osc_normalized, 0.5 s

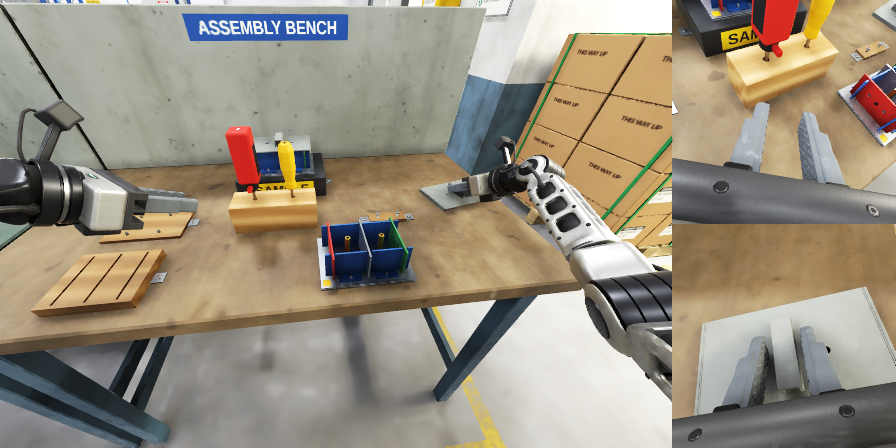R 737 -306 28, 75 32 -58, 40 -92 0, 29. L 434 263 161, 73 -42 -54, -50 -87 0, 27. Base. Camera 126 4 373, 78 4 -63, 5 -100 0

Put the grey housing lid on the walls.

[-0.033, 0.030, 0.110, 0.000, 0.000, 0.000, 1.00, 0.000, 0.000, 0.000, 0.000, 0.000, 0.000, 0.52, 0.000, 0.000, 0.000]
